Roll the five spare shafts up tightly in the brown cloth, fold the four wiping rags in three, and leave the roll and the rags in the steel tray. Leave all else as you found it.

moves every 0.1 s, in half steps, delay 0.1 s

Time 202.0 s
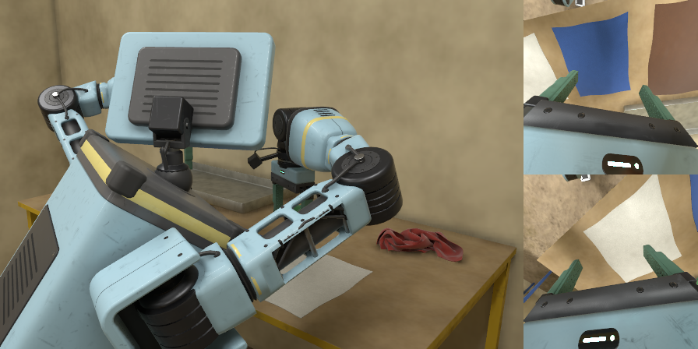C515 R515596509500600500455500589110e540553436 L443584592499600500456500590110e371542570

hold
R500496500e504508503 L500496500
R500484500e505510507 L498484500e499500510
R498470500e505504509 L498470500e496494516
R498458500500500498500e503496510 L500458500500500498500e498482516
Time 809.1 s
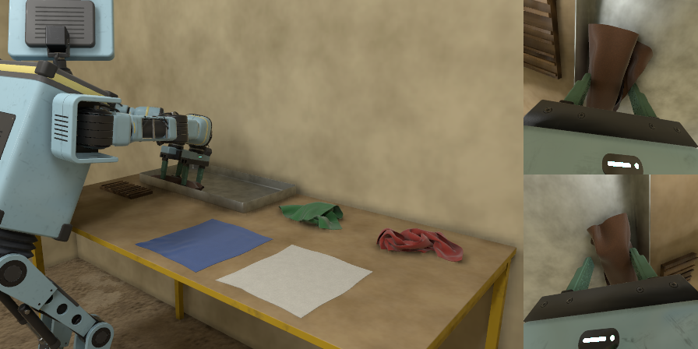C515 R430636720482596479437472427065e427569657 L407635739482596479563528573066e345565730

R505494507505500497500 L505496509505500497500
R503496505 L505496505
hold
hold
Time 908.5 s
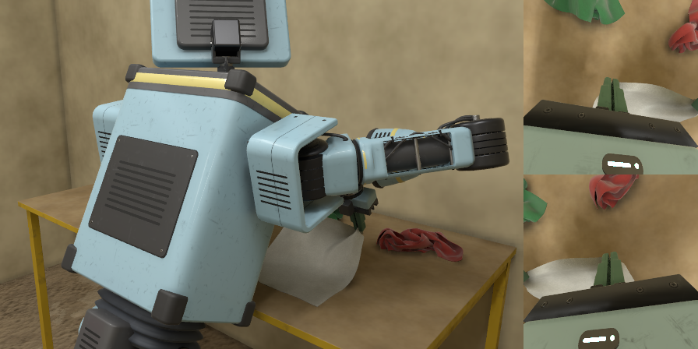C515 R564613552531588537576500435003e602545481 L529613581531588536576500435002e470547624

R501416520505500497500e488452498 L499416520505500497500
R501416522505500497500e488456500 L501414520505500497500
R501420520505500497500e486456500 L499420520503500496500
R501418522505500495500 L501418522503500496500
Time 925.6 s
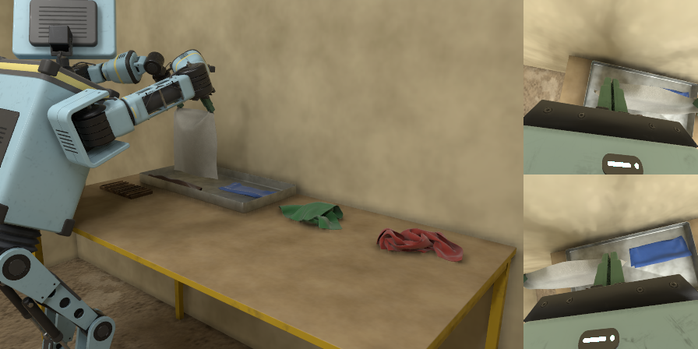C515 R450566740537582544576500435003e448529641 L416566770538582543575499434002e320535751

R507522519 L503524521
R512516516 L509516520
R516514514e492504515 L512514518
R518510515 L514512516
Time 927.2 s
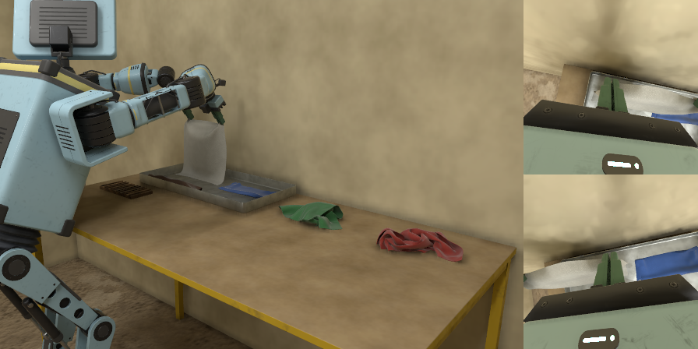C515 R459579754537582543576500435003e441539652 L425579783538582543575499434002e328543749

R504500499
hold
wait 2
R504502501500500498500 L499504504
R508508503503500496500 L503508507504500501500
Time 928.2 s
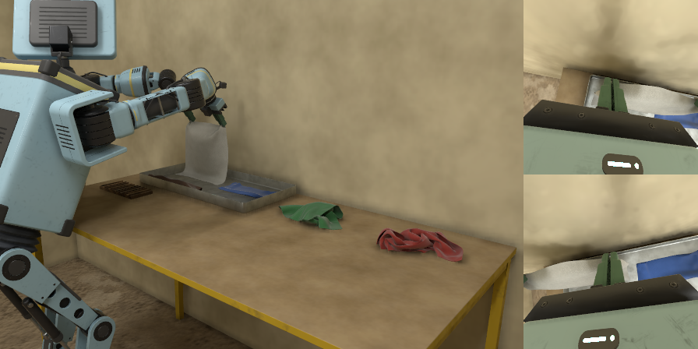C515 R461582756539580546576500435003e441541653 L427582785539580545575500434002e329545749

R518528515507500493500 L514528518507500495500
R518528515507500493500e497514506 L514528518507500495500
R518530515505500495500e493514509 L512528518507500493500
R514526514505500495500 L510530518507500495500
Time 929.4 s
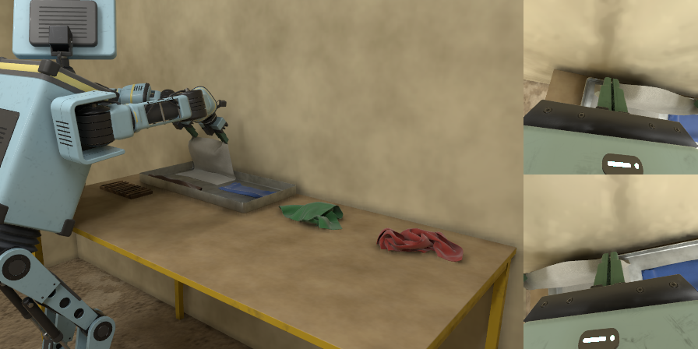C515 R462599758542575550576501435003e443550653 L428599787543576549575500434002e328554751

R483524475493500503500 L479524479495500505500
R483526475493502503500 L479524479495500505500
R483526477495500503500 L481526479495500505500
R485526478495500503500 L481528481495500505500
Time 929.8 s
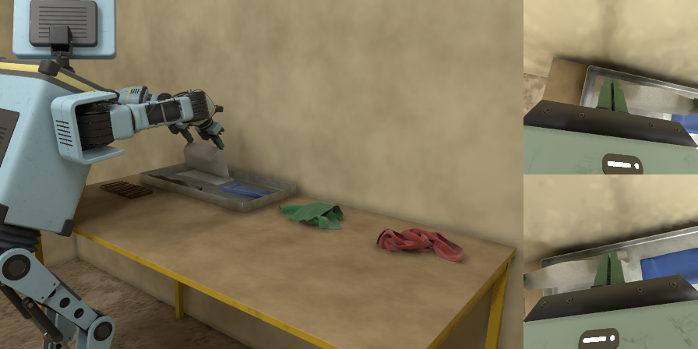C515 R458605753540579547576500435003e445551651 L424604782541579546575500434002e325556752

R487526478495500503500 L483528481495500503500
R485528478495502503500e505500493 L483528481495498503500e489502504
R485528478495502503500 L481528479497500504500
R485528478495500503500 L483526481497500504500
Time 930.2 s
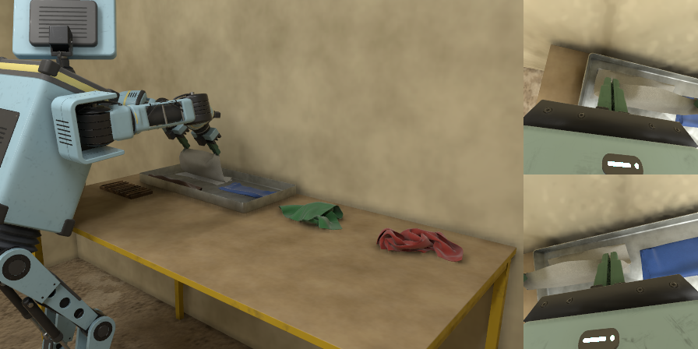C515 R454611749538581545576500435003e447552649 L420611778538581544576499435002e322557753

R485528478493500503500 L483528481495500505500
R485528478493500503500 L483526481495500505500
R485528480495500503500 L483528481495500503500
R487526480495502503500 L485526482495500503500
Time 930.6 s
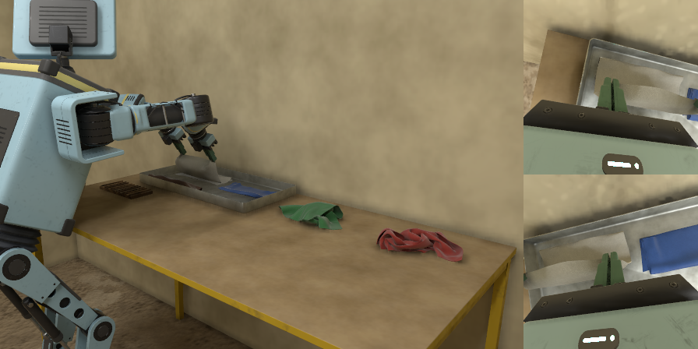C515 R451617744536583542576500435003e448553647 L416616774536584541575500434002e320559754

R490526482495502503500 L486526484
R490526484495500503500 L488524488497500504500
R492526487 L489524490497500504500
R494520489498500502500 L491522491497498504500
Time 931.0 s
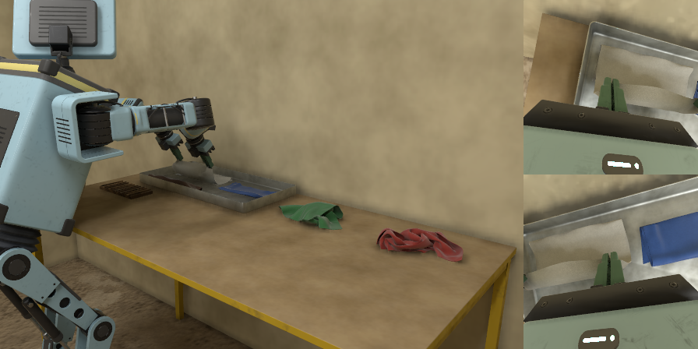C515 R448622741534585539576500435003e449556646 L413622770535585539575500434002e319562754

R495516491498500502500 L493518493
R499510496 L495510495500500502500
R500506498
hold
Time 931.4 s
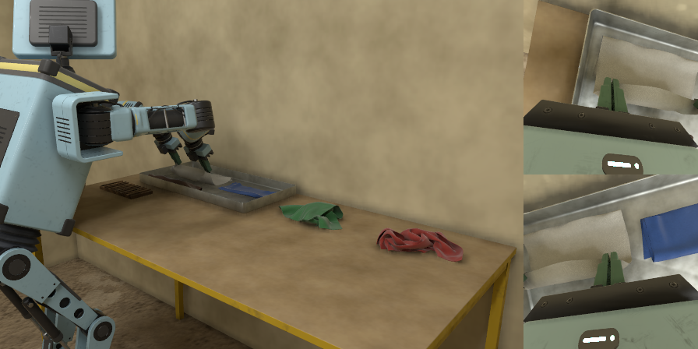C515 R447626739533586539576500435003e449558646 L412626769533586538576500435002e319563754

hold
hold
R504498501 L501500504
R507498505 L505500509
R512498512 L510500514
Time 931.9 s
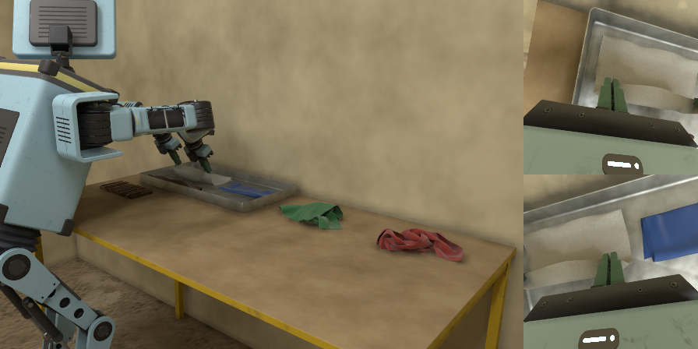C515 R447626739533586539576500435003e449558646 L412626769533586538576500435002e319563754

R518498515 L515500518
R522498517500502498500 L519500519502500498500
R523500520503502496500 L519500521
R523504522503500496500 L519502523505500497500
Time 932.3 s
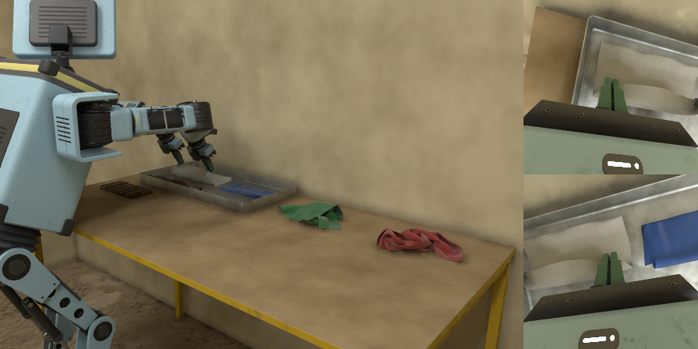C515 R450626742533586539576500435003e448559648 L415626772533586538576500435002e321564753

R523506522503500496500 L521506525505500497500
R525508522505500495500 L521508525505500497500
R525510524505500495500 L521508525505500497500
R523510524505500495500 L519510525507500497500
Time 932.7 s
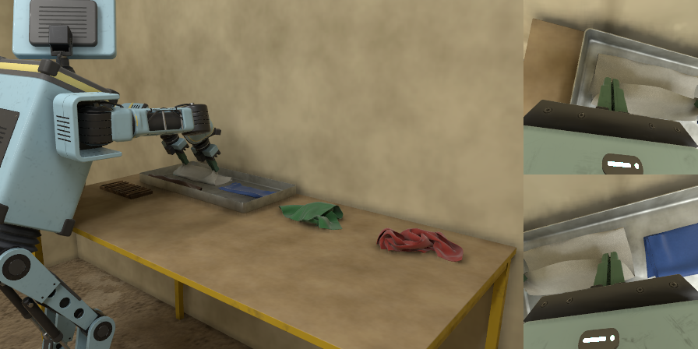C515 R454627747535584541576500435003e445561650 L420627777535584540575500434002e325566752

R523510522505500495500e484506516 L519510525507500497500
R521510519e484506516 L517510523505498497500
R520508517503500496500 L515510520505498497500
R518512515503502496500 L513512520505500497500
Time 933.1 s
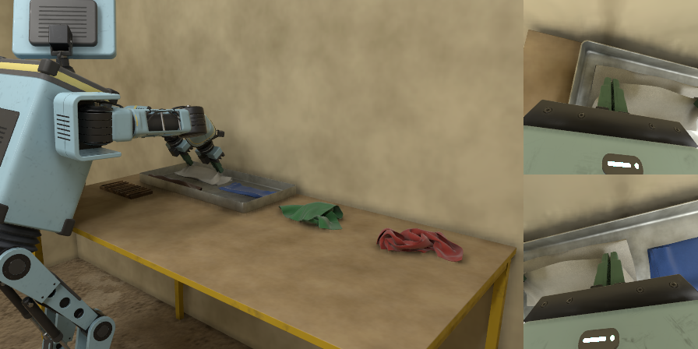C515 R458630752537582544576500435003e442563653 L424629781538582543576500435002e328568750

R518510515503502496500 L514510518
R516510514503500496500 L512510518504500499500
R518510515503500496500 L512510518
R518510515503500496500 L512510518504500499500
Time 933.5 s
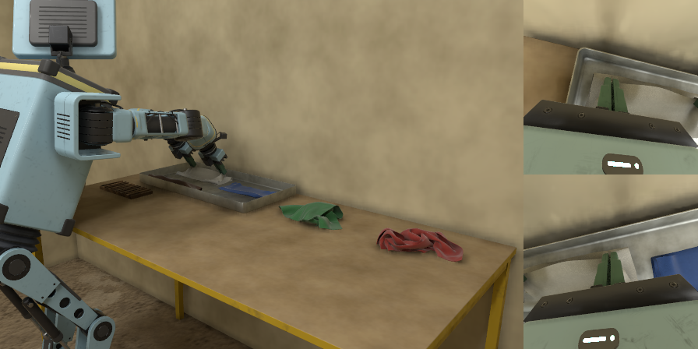C515 R461632755538581545576500435003e438567656 L427632785539580545575500434002e331570748

R516512514503500496500 L512512516
R513512510 L508514513502498498500
R509512505 L505514509
R506512501500502498500 L501512506
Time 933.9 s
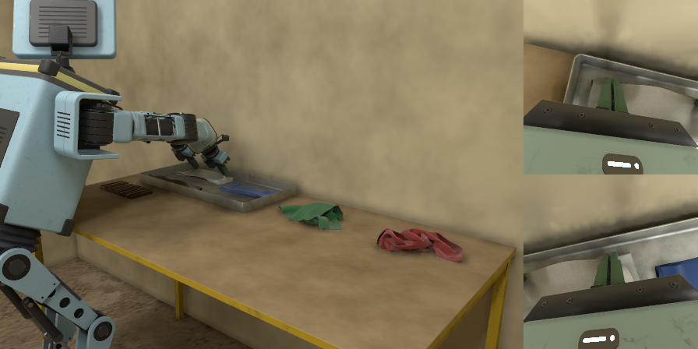C515 R463635759539579547576500435003e434570659 L429635788540579546576500435002e335572745

R502514498 L500512502
R502510498 L498510502
R504506499 L498508502
hold
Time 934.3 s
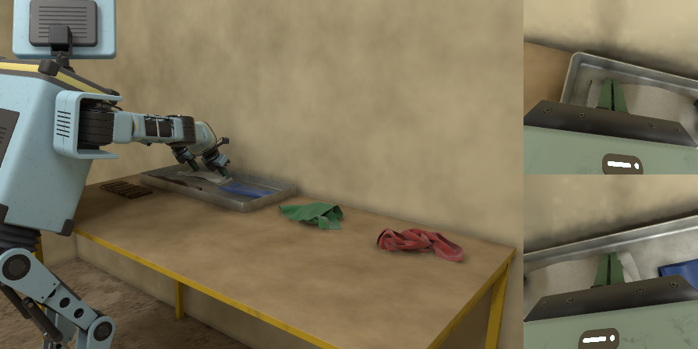C515 R464638759540579547576500435003e433572659 L430637788540579546576500435002e335574744

hold
R504502499500500500504 L500502502500500500510
L500502502500500500505
R502502498500500500506
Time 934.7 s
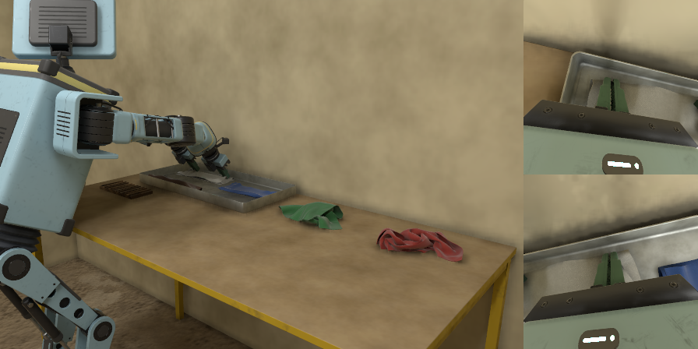C515 R464638759540579547576500435003e433572659 L429637788540579546576500435011e335574744

L500502502500500502505
R502500498 L498500502
L500500500500500500500
R502500500 L500500500500500500497
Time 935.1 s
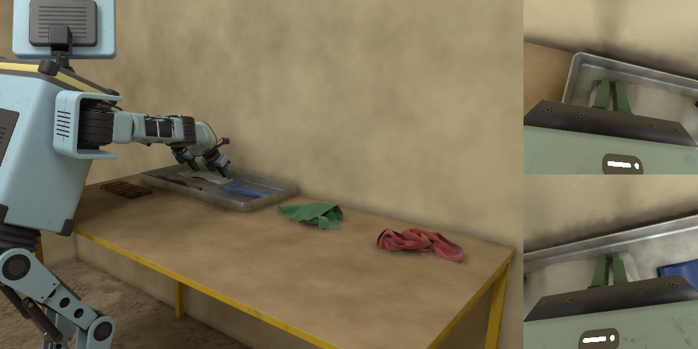C515 R464638758540579547576500435009e434572659 L429637788540579546576500435010e335574744

hold
L500500502500500500505
hold
R502502500500500500506 L500502500500500500506
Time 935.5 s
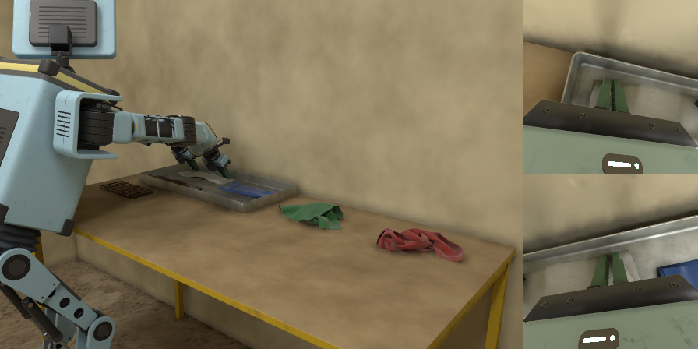C515 R464638758540579547576500435009e434572659 L429637788540579546576500435009e335574744

R502500498 L498502502
R502500498500500500511 L498500502500500500505
R505502497 L495500503e497492504
R505502495500500500505 L495502505500500500505
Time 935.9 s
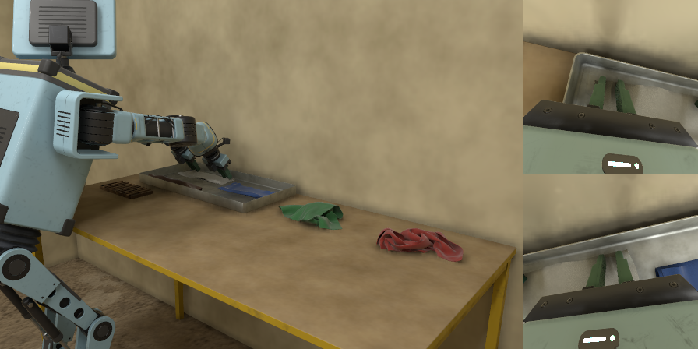C515 R465638758540579547576500435020e434572659 L429637789540579546576500435020e335574745

R507500495 L493502507
R507502495498500500505 L495500505500500500505
R507502495 L493500507
R507500495500500500503 L495500503500500500503
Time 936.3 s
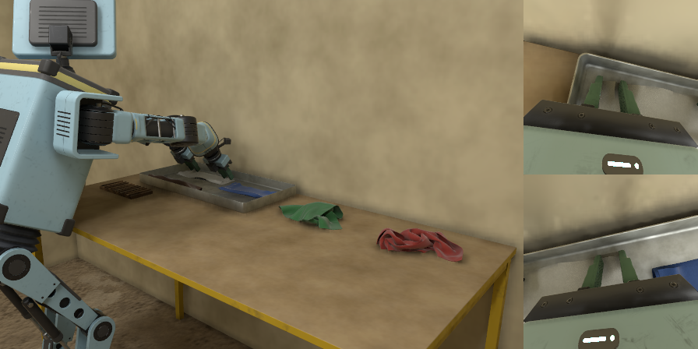C515 R466638757540579547576500435029e435572658 L428638790540579546576500435029e334573745

L497500504
R504500499 L500500502
R502496498 L498496502
R500490500 L498490502
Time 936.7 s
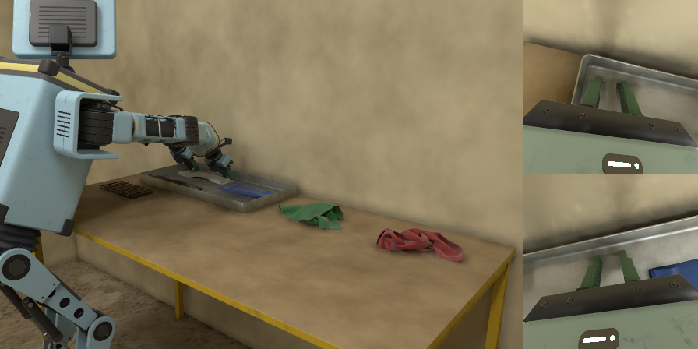C515 R467638756540579547576500435032e436572657 L427637790540579546576500435033e333573746

R500482500498500502500 L500480502500500502500
R500476500 L500476500
R497470495498502502500 L497470493498500502500
R488466488497500504505 L490466486495500503505
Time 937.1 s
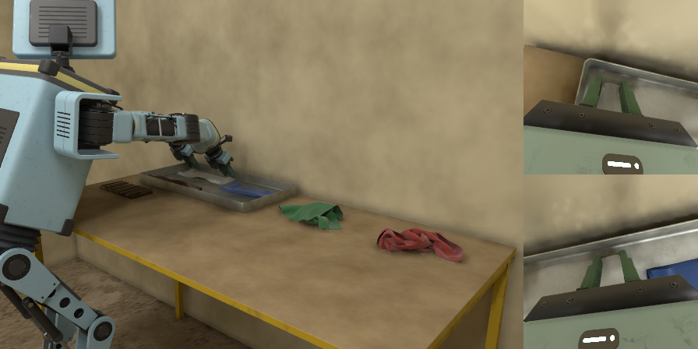C515 R467634756540579546576500435032e437569657 L427634791540579546576500435032e332571747

R479456479495500505500 L483454477493500505500
R472448468491500507503e532450476 L474448468491500507503
R467442463491500509500 L469444463491500509500
R467446463491500509500 L469446465491500509500
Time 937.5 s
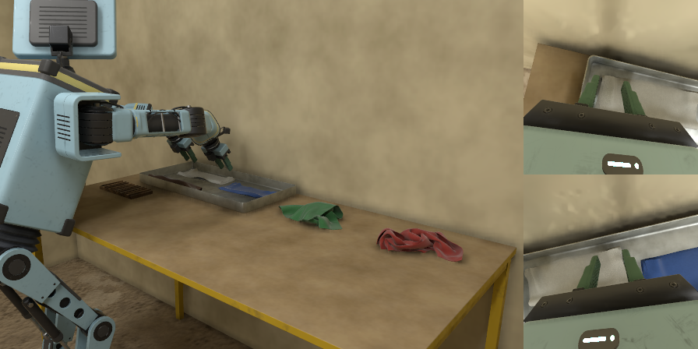C515 R463625752537582543576500435040e443562653 L423625786537583543576500435040e328565750

R474456470493500507500 L476454470493500507500
R483468479493500505500 L483468477493500505500
R490484488 L490486488e493484503
R496496497
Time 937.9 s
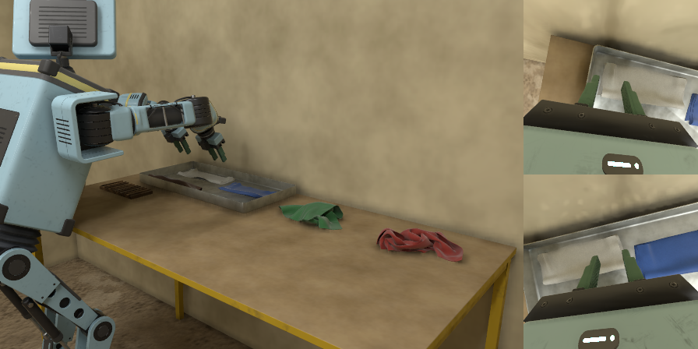C515 R457615745533586538576500435040e447554648 L417615779533586538576500435040e323559753

L500500500
hold
R498500500
R495500493 L501500496500506500500
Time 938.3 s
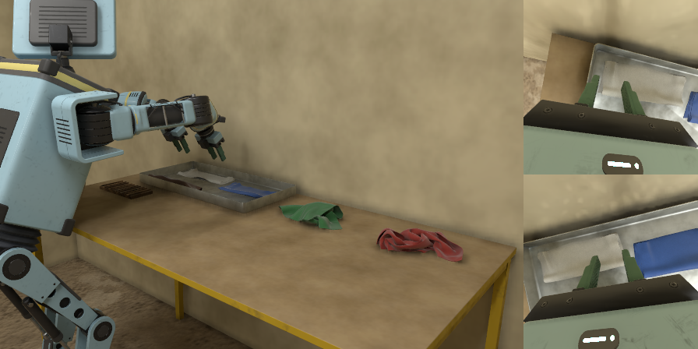C515 R457615745533587538576500435040e447554648 L417614779532587538576500435040e323558753

R490500486 L499500490500512500500
R483500475498500502500 L499500482500520502500
R475498466 L500500474497528504500
R471498461497500504500 L500500470497532504500
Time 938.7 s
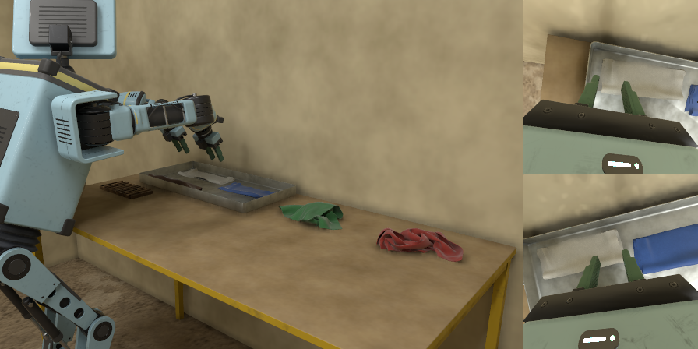C515 R455615742532587537576500435040e449553646 L417614777535587535570500428040e321558754

R468500457 L499500467497534504500
R468500457495500503500e515484478 L498500469497536504500
R468500457495500503500 L499500467497536504500
R470500459495500503500 L499498467497536504500
